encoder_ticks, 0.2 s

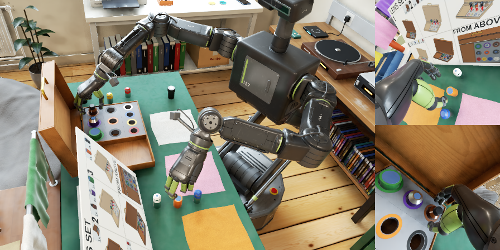R joints 107 48 -113 74 77 -57 51, 639 -366 827, -1 1 -100, 95 -31 -1, 51, tips 14 14 124, 24 79 125, 6 80 126, -10 40 66, -21 40 59. L joints 97 29 -85 80 -119 84 -113, 627 154 889, 0 -1 -100, -96 -28 0, 50, tips 15 -14 124, 24 -79 126, 6 -79 125, -10 -40 66, -21 -39 59. Torso joints 237. Base. Camera 991 526 1635, -51 -51 -69, -76 65 8
3268,2595,757,2888,2919,1399,2623,51,14,14,124,24,79,125,6,80,126,-10,40,66,-21,40,59,3157,2376,1082,2956,692,3009,760,50,15,-14,124,24,-79,126,6,-79,125,-10,-40,66,-21,-39,59,237,0,0,2048

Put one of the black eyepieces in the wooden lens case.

3289,2595,769,2890,2928,1369,2616,53,15,13,124,23,80,125,6,81,126,-10,40,66,-21,40,59,3157,2377,1082,2956,692,3009,760,49,15,-14,124,24,-78,126,6,-78,125,-10,-40,66,-21,-39,60,237,0,0,2048
